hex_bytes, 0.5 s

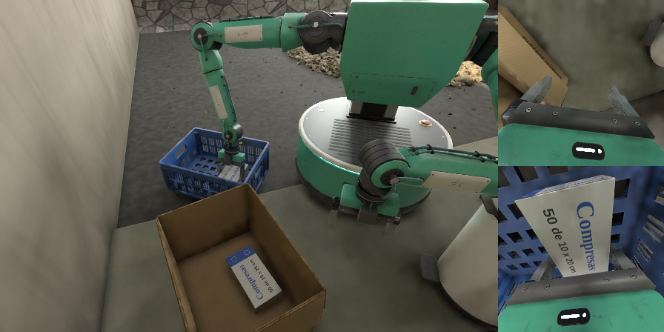R -114 793 869, -11 96 -26, 93 1 -38, 95. L 243 535 386, 0 100 0, 94 0 -34, 110. Camera 857, -2 64 77, 100 4 0

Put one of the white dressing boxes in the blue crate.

8398018C080080080027C800800800800800800000
